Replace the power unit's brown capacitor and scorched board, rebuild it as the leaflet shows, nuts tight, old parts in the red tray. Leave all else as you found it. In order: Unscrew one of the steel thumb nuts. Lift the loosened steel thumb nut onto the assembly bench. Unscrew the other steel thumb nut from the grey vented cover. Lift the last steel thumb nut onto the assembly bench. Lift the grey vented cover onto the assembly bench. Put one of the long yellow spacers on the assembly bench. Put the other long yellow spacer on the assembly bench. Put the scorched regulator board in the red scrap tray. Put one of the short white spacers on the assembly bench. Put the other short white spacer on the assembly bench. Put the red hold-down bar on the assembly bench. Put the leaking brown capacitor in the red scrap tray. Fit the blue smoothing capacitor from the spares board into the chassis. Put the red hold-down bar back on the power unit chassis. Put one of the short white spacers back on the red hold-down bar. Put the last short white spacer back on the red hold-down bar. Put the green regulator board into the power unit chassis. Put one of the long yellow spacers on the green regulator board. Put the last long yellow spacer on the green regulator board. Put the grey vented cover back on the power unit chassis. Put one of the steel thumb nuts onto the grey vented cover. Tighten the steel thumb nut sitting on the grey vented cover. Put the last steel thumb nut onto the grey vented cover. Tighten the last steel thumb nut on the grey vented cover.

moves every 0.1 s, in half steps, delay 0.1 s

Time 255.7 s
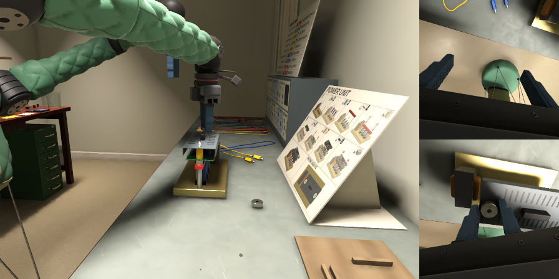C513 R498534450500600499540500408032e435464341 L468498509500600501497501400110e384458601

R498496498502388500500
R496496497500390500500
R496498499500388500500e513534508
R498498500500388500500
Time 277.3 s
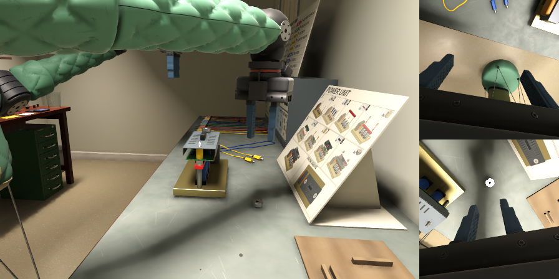C513 R529530400499600500590501456036e431476319 L468498509500600501497501400110e384458602

R496604499500436498500
R496592499500458498500
R496572497
R498542498
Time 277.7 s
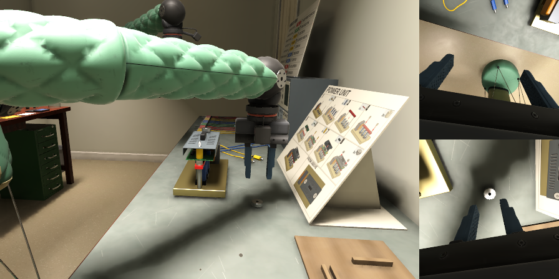C513 R529551400500600500600500492036e433487317 L468498509500600501497501400110e384458602

hold
R498496500502500500500
hold
hold
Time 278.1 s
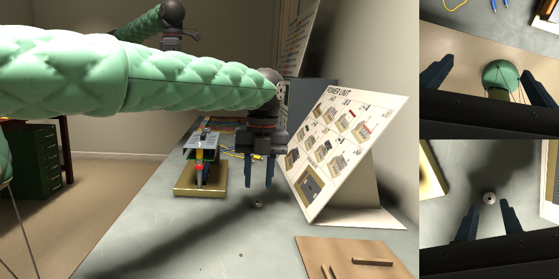C513 R529555400499600500600501492036e433490317 L468498509500600501497501400110e384458602

R498516498
R498534498
R497546495
R499542496
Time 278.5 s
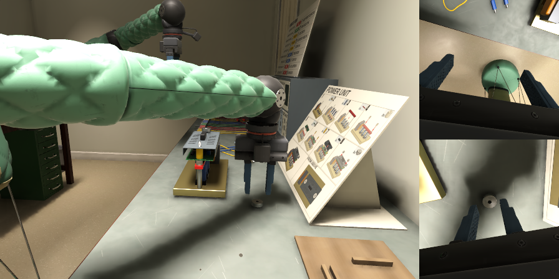C513 R529560400499600500600501492036e433492316 L468498509500600501497501400110e384458602

R498534498
R498520500
R496508499
hold
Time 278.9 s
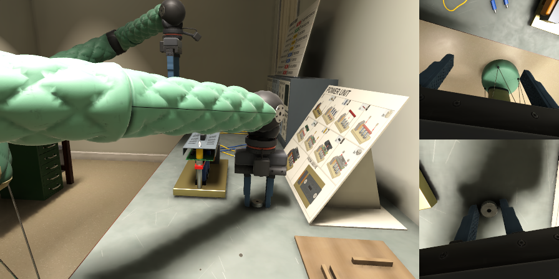C513 R529567400499600500600501492036e434496316 L468498509500600501497501400110e384458602

hold
R498496498500500500486
hold
hold
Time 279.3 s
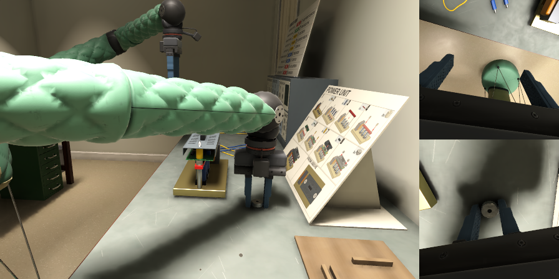C513 R529567400499600500600501492024e434496316 L468498509500600501497501400110e384458602

hold
hold
R498496498500500500497
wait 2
R498484500
R498470500
R498452500
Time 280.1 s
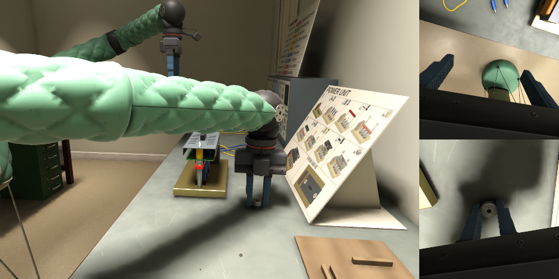C513 R529565400499600500600501492024e434496316 L468498509500600501497501400110e384458602

R498440498500492500500e504480515
R498418498500456500500e502474514
R496400497500418500500e504472517
R494390499500398500500e502470516
